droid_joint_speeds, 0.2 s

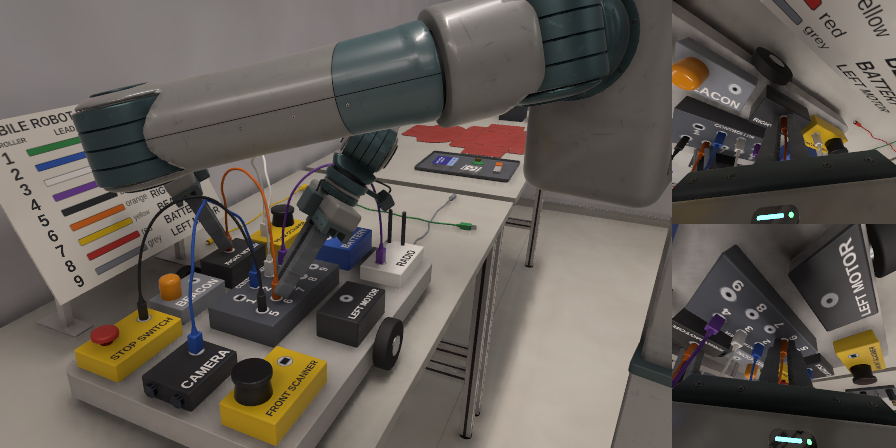R joints 71 -9 -100 108 40 -74 66, 412 286 121, 30 45 -84, -83 55 0, 13. L joints 73 44 -84 83 104 -81 -88, 607 238 126, -24 -36 -90, 83 -56 0, 13. Torso joints 823. Base. Camera -119 825 542, 57 -72 -39, -79 -62 0

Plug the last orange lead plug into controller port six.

[0.02, 0.01, 0.02, 0.09, -0.05, -0.05, 0.06, 1.00, 0.03, 0.01, 0.03, 0.00, 0.05, -0.05, -0.01, 1.00, -0.001, 0.000, 0.000, 0.00]
